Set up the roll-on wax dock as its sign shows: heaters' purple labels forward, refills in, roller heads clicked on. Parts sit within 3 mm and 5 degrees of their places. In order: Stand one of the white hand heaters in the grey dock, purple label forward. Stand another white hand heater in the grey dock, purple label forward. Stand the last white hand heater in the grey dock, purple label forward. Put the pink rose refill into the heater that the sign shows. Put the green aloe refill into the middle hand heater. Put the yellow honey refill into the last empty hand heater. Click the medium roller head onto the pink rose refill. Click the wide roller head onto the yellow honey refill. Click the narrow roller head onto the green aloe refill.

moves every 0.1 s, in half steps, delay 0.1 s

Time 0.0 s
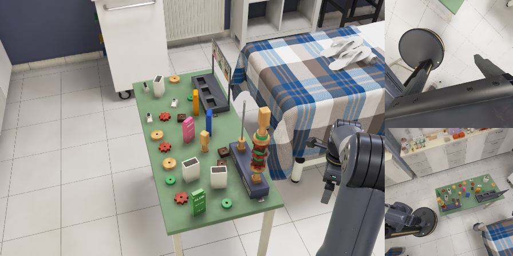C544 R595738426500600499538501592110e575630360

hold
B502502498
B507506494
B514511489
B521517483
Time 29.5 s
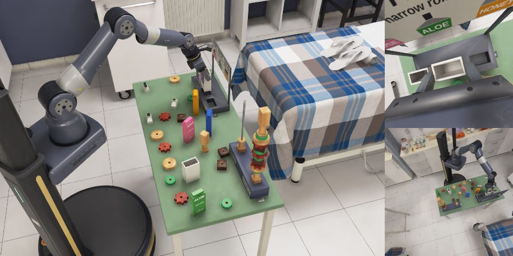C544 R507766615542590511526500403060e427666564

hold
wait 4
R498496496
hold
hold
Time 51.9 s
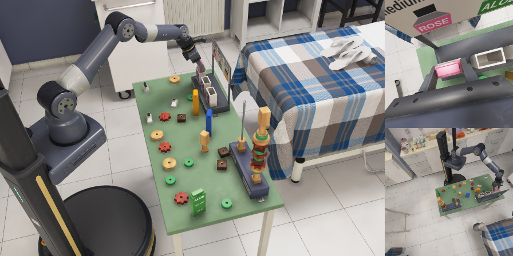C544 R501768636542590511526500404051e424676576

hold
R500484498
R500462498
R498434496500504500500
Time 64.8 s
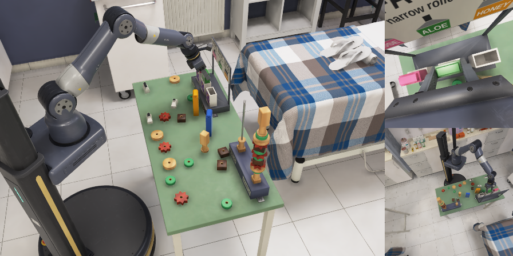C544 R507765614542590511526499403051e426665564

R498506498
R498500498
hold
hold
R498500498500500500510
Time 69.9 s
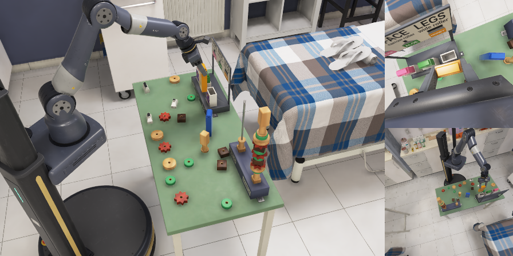C544 R505739589542590508520500402051e417645547

R523520508500492500500
R506514500
R500502500
hold
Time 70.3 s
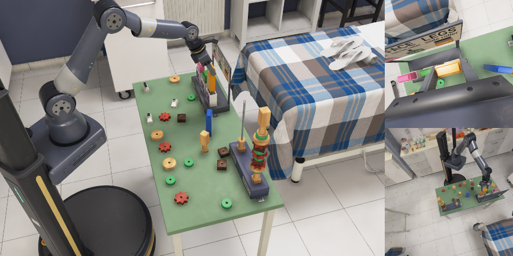C544 R512743592541590511525500403051e422651549

hold
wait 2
R498510500500500498500
R500520500
R500520498500500498500
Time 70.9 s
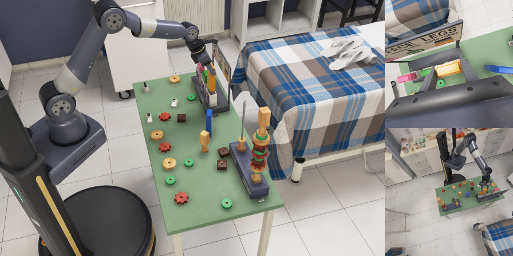C544 R512744592542590511525500403051e423651549

R498512498
R498512498
R498518500
R498532498
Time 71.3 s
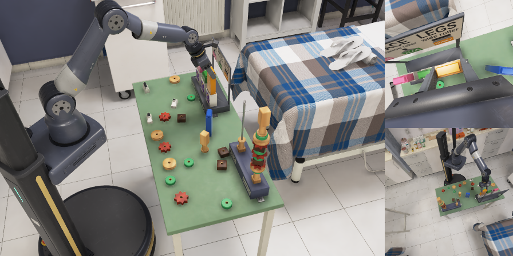C544 R513748592543590511525500403051e424652550

R498544498
R500550498
R498550500
R498548500
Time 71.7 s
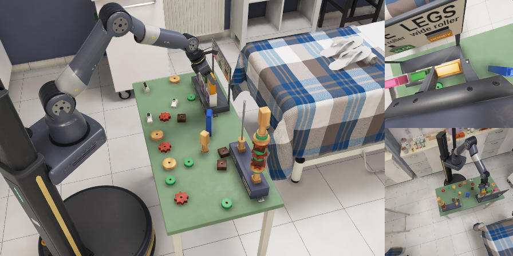C544 R513757592543590511525500403051e427656551

R498542500
R498530498
R498518498
hold
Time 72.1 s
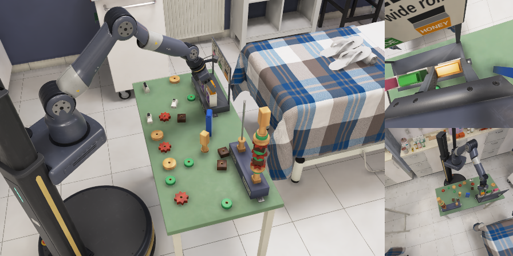C544 R513767592543590511525500403051e430661553

R498500498
hold
hold
R498500500500500500510
hold
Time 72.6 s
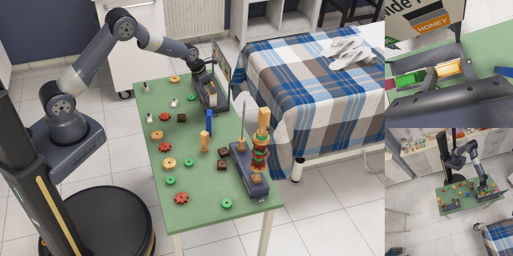C544 R513768592543590511525500403051e430661553

hold
R500498498
R500486498
R498462498
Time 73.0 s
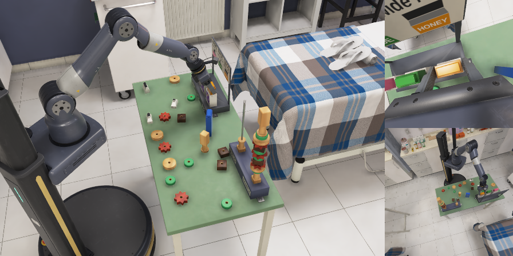C544 R513768592543590511525500403061e430661553

R476456494
R435474483500500502500
R406496476500502502500
R396510471500502502500
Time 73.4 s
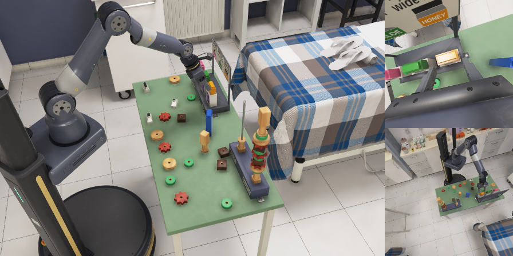C544 R504761590542590511525500403061e425654551

R392520471500502504500
R392522471
R394522471498502504500
R394524473
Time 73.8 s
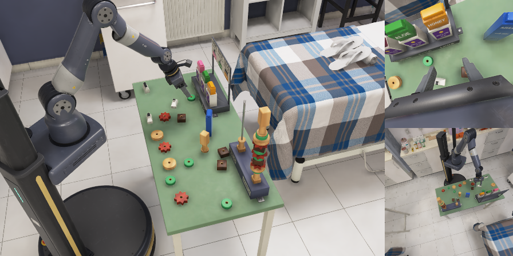C544 R480765584541591510524500403061e415645549

R400524474500502504500
R404524476500502504500
R414522477
R427520480500502502500
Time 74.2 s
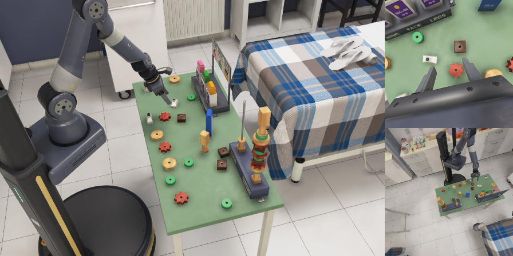C544 R459770578539592509523500403061e408641549

R437520483500502504500
R445520485
R451518486
R455518488
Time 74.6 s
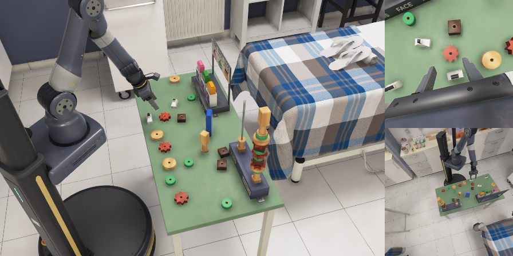C544 R446774575537592508522500402061e405640551

R459518489500502502500
R465520491
R469522491500502500506
R475526492
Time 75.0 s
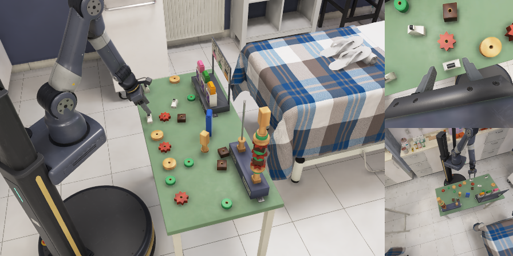C544 R437779572537593507521499402061e404641555

R484520495502500502500
R494510498
hold
hold
